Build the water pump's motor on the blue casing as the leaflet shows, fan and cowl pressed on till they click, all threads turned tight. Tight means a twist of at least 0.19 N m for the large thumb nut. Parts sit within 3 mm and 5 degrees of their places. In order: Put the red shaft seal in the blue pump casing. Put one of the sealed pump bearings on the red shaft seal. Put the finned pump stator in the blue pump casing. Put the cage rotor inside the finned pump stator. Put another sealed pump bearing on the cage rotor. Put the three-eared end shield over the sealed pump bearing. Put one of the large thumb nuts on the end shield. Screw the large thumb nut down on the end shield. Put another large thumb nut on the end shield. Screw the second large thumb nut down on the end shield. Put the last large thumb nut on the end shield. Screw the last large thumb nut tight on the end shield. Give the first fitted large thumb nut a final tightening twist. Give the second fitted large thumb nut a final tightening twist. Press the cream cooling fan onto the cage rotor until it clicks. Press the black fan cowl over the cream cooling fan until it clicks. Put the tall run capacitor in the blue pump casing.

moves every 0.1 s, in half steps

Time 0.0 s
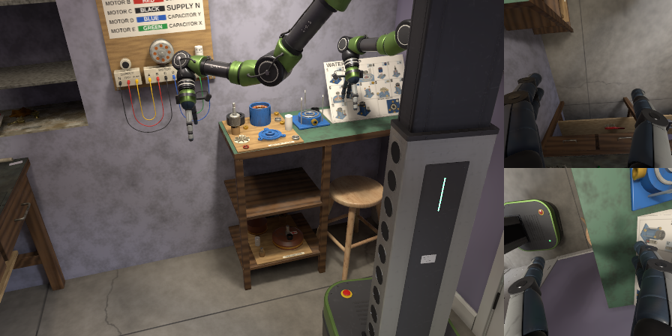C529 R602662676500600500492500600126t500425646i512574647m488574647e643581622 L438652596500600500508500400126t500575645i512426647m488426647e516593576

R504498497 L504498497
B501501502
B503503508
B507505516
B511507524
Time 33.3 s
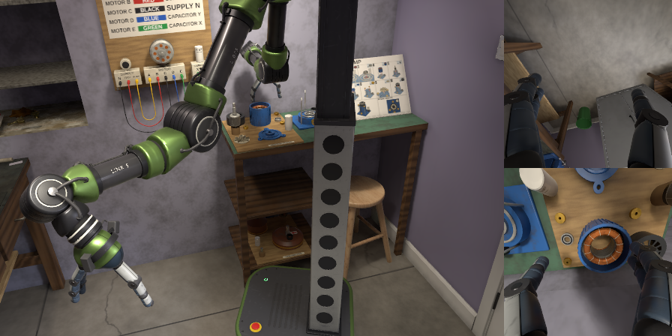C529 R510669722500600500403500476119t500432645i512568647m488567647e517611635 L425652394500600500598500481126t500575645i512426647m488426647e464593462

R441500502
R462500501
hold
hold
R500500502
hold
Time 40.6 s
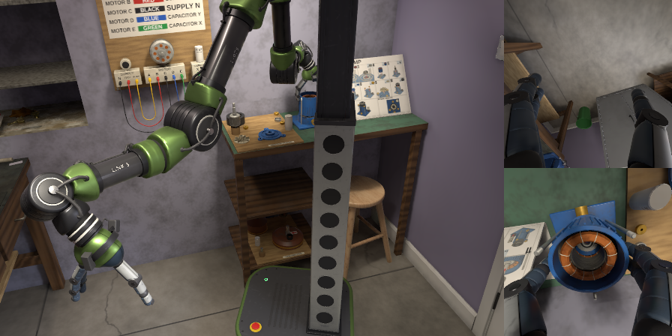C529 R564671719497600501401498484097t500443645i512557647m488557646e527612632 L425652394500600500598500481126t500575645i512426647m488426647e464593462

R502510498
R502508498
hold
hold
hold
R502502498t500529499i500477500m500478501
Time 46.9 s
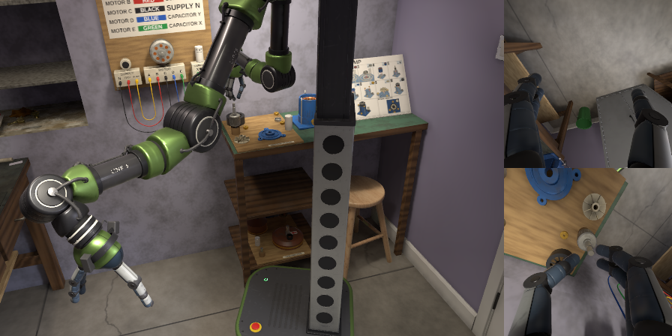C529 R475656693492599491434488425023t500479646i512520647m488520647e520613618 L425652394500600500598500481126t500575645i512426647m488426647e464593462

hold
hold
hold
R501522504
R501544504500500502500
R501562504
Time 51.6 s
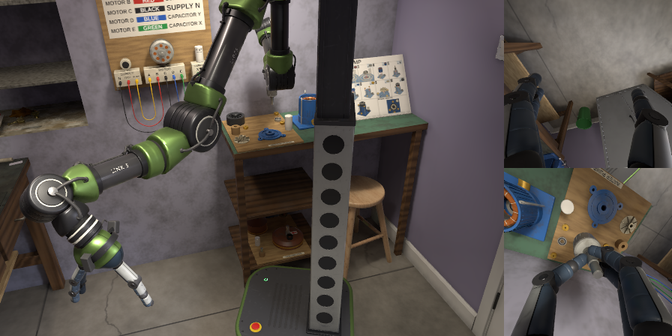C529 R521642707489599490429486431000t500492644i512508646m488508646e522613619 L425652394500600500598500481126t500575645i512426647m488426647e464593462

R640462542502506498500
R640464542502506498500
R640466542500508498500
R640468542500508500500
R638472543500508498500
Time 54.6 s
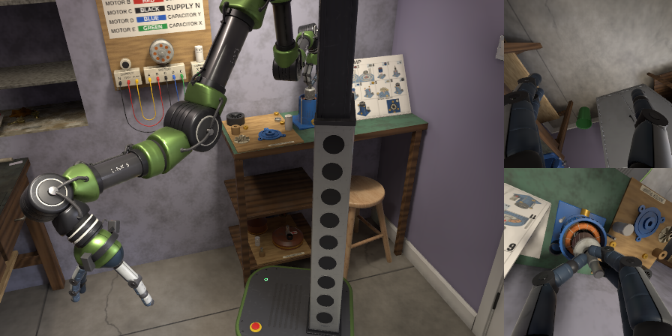C529 R565654721485598487424480438000t500492644i512508646m488508646e531611637 L425652394500600500598500481126t500575645i512426647m488426647e464593462

hold
hold
hold
R502498500
R502502500
R502506500
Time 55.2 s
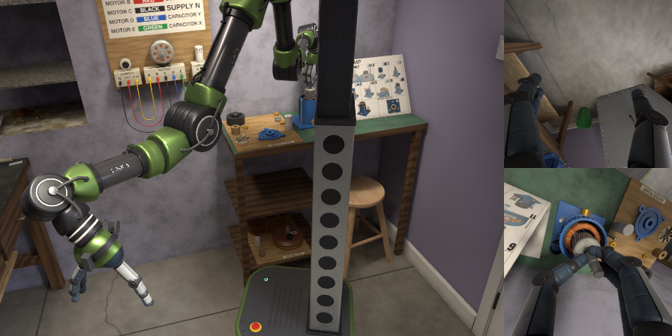C529 R565654721485598487424480438000t500492644i512508646m488508646e531611637 L425652394500600500598500481126t500575645i512426647m488426647e464593462

R502508498
R502510500
R504510499
R504510499498500502500
R504510499
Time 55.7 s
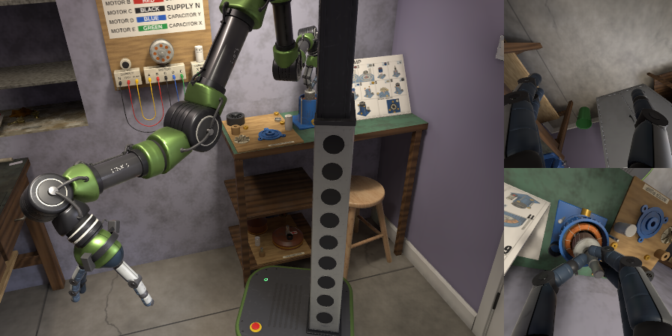C529 R565657721485598487424480438000t500492644i512508646m488508646e531611637 L425652394500600500598500481126t500575645i512426647m488426647e464593462

R502510500
R502508500
R502508500
R502510498
R502510498
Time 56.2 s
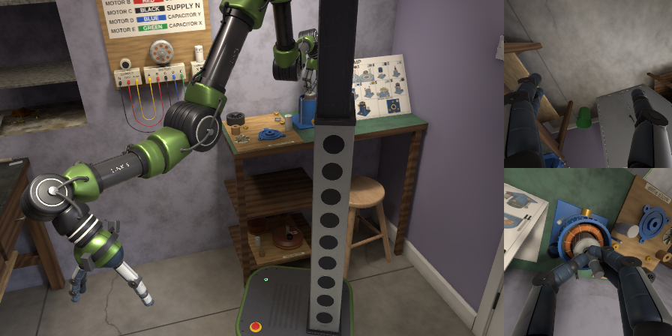C529 R565660721484598487424479438000t500492644i512508646m488508646e531611637 L425652394500600500598500481126t500575645i512426647m488426647e464593462

R502510500
R502510500
R502510500
R502510500
R502510500
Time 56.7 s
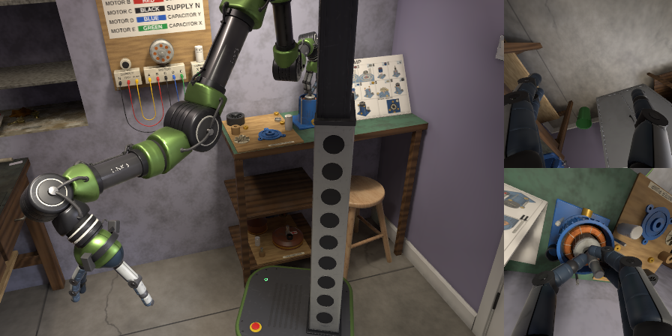C529 R565663721484598487424479438000t500492644i512508646m488508646e531611636 L425652394500600500598500481126t500575645i512426647m488426647e464593462

R502508500
R502508500
R502510500
R502510498
R502510500
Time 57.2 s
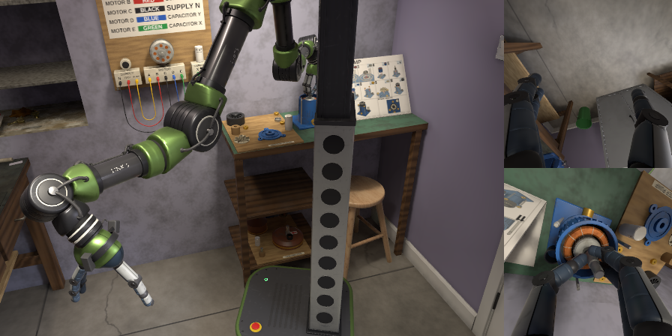C529 R565666721484598486424479438000t500492644i512508646m488508646e531611636 L425652394500600500598500481126t500575645i512426647m488426647e464593462

R502508500
R502510500
R502510500
R502510498
hold
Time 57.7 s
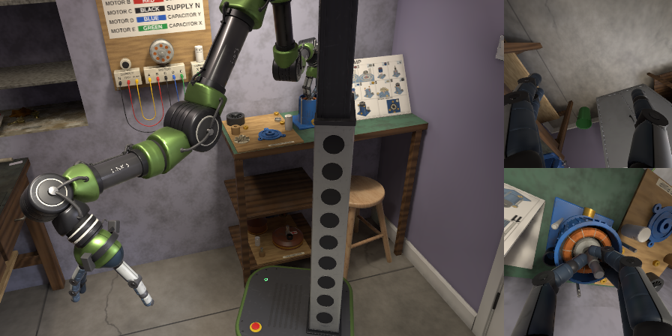C529 R565669720484598486424479438000t500492644i512508646m488508646e531611636 L425652394500600500598500481126t500575645i512426647m488426647e464593462

hold
R502498500
hold
hold
R502496500
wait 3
R502500500t500527483m500479488
Rt500520489i500483491m500485492
Rt500503497i500498497m500499497
Rt500489501i500510500m500510500
Rt500487502i500511501m500512501
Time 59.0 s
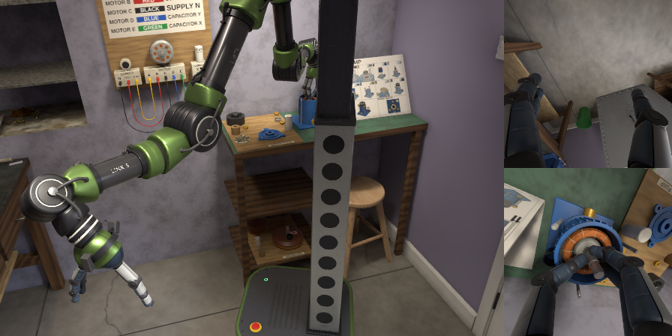C529 R565670720484598487424479438004t500490643i512511646m488510645e531611636 L425652394500600500598500481126t500575645i512426647m488426647e464593462

Rt500486502i500512501m500512501
Rt500493501m500508501
Rt500498500i500502500m500502500
R502498500t500501500m500499500
R502486500
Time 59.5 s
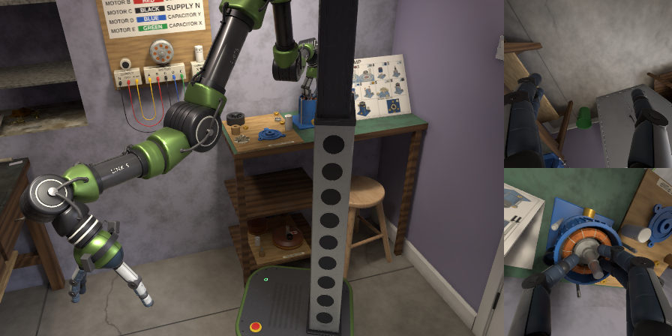C529 R565669720484598487424479438026t500478645i512521647m488521646e531611636 L425652394500600500598500481126t500575645i512426647m488426647e464593462

R502470500i500499500
R502450502
R502440500
R502440502
R502450500
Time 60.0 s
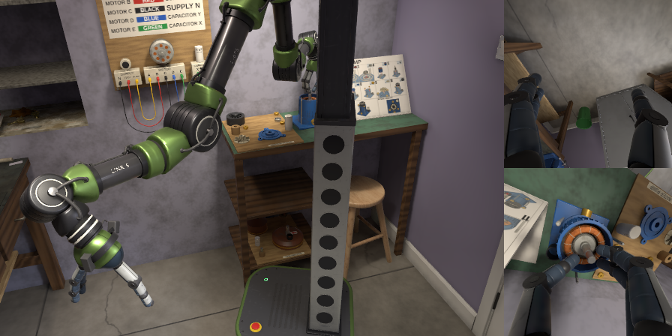C529 R565660720484598487424479438024t500479645i512520647m488520646e531611636 L425652394500600500598500481126t500575645i512426647m488426647e464593462

R502466502
hold
hold
R502500500
hold
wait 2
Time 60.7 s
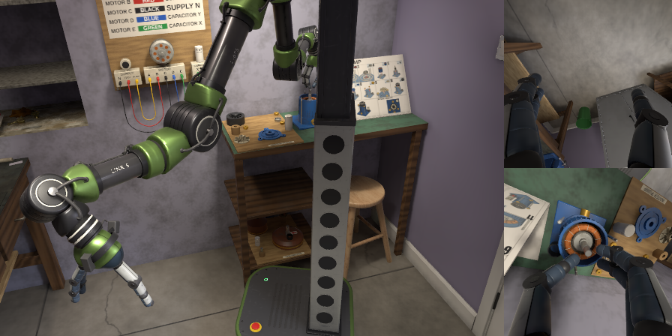C529 R565656720484598487424479438024t500479645i512520647m488520646e531611637 L425652394500600500598500481126t500575645i512426647m488426647e464593462

hold
hold
R502502502
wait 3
R490488502502504498500t500492500i500508500m500508500
R474478503501510496500
R444488506505518491500
R417510511506526489500
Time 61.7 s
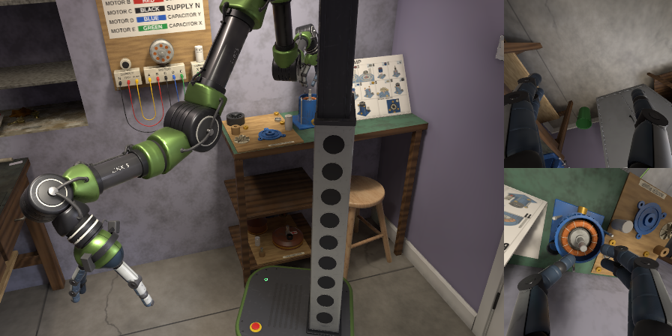C529 R561654721486598488421482441038t500472645i512527647m488527646e530611636 L425652394500600500598500481126t500575645i512426647m488426647e464593462

R399536512508532486500
R393552513508534486500t500499500i500501500
R395564515508534486500
R401574514508532486500
R409584512506530487500
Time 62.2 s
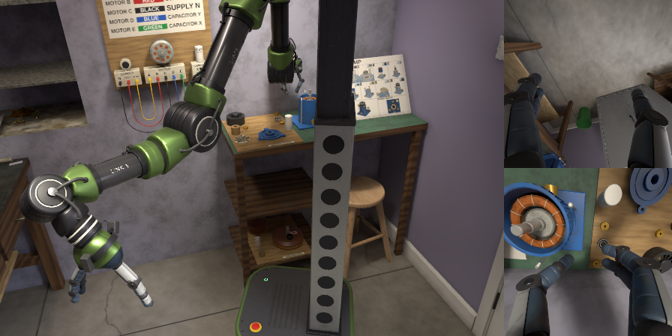C529 R540664724494600496408493460041t500470645i512528647m488528646e524612633 L424652394500600500598500481126t500575645i512426647m488426647e464593462

R419592510506526489500
R435596510506522491500
R450598507505516493500
R468586506504512497500
R484568501
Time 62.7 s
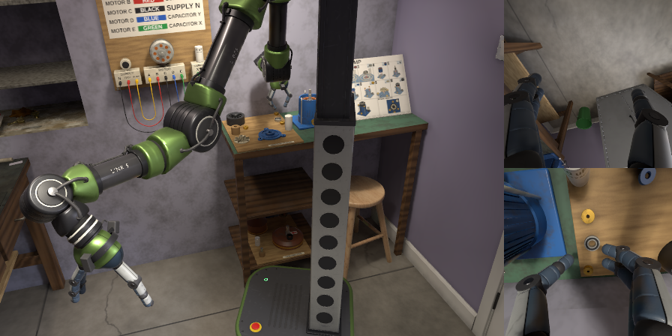C529 R527683726500600500403500474041t500470645i512528647m488528646e520611638 L425652394500600500598500481126t500575645i512426647m488426647e464593462

R494542501
hold
R500508500500500500500
hold
hold
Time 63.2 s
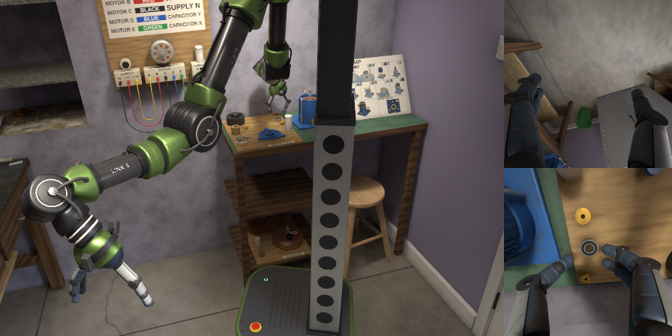C529 R525689726500600500403500476041t500470645i512528647m488528646e520610639 L425652394500600500598500481126t500575645i512426647m488426647e464593462

hold
R502518500
R500534500
R500544498
R500538500
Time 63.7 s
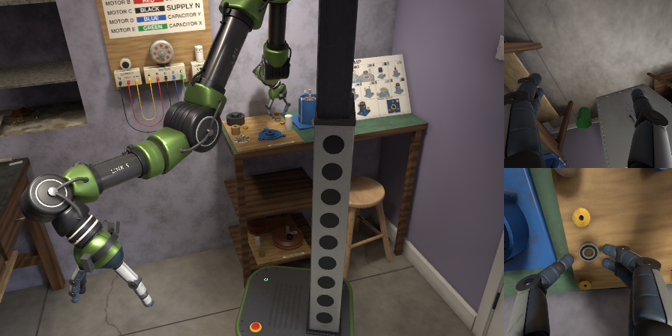C529 R525694725500600500403500476041t500470645i512528647m488528646e519610640 L425652394500600500598500481126t500575645i512426647m488426647e464593462

R500526500
hold
hold
hold
hold
Rt500508500i500492500m500492500
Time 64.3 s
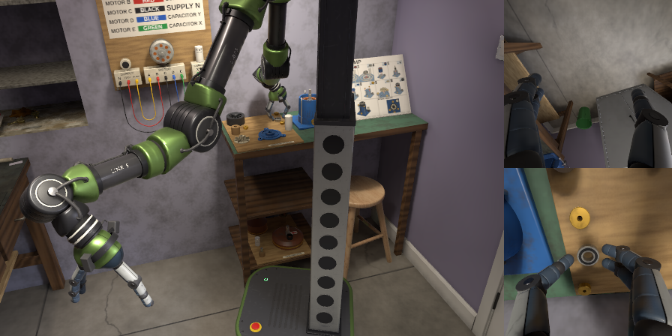C529 R525696725500600500403500476041t500470645i512528647m488528646e519610642 L425652394500600500598500481126t500575645i512426647m488426647e464593462

Rt500512500i500488500m500489500
Rt500512500i500488500m500489500
Rt500505500i500496500m500496500
Rt500502499i500499499m500499499
Rt500503498i500499499m500498499
Rt500506498i500495499m500494499
